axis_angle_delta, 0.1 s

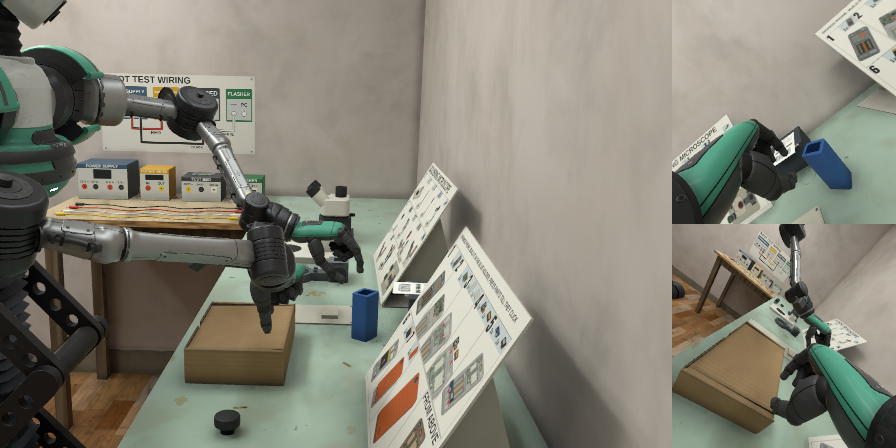R 475 -105 894, -1 34 -94, 2 94 34, 17, tips 15 24 124, 15 69 125, 7 44 75, -10 40 66, -21 39 60. L 608 148 896, 54 -5 -84, -83 10 -54, 14, tips 15 -26 124, 16 -67 125, 7 -44 75, -10 -41 66, -22 -39 60. Base. Camera 578 -1172 1285, 0 98 -22, 100 0 2

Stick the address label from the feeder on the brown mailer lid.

right position: 0.0 0.0 -0.1; rotation: -0.25 0.94 0.23 0.1; gripper: 1.7; thumb: 0.0 0.0 0.0; index: 0.0 0.0 0.0; middle: 0.0 0.0 0.0; ring: 0.0 0.0 0.0; little: 0.0 0.0 0.0
left position: 4.2 3.0 -0.9; rotation: -0.15 -0.98 -0.13 7.7; gripper: 1.5; thumb: 0.0 0.1 0.0; index: 0.0 -0.1 0.0; middle: 0.0 0.0 0.0; ring: 0.0 0.0 0.0; little: 0.0 0.0 0.0
base: 0.0 0.0 0.0
